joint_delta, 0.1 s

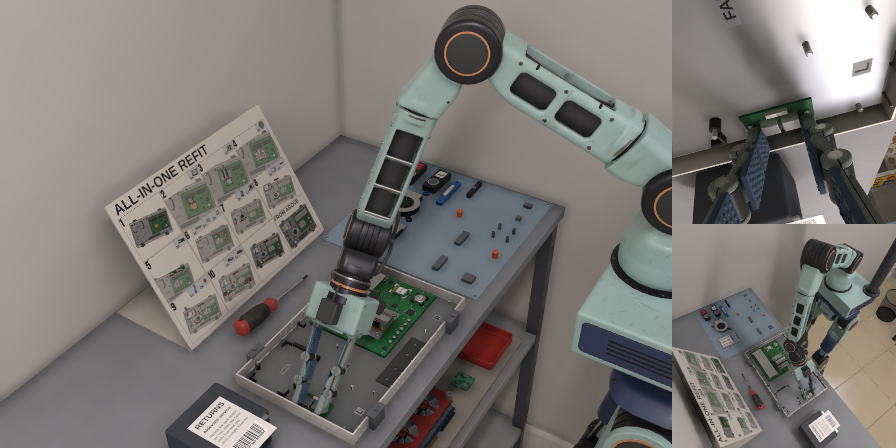R joints -15 55 9 108 82 28 32, 447 344 34, 0 61 -79, -100 0 1, 31. Torso joints 443. Base. Camera -136 1072 1077, 47 -65 -60, -83 -56 -3

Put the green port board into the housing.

R494509495490490501514489 B500500500
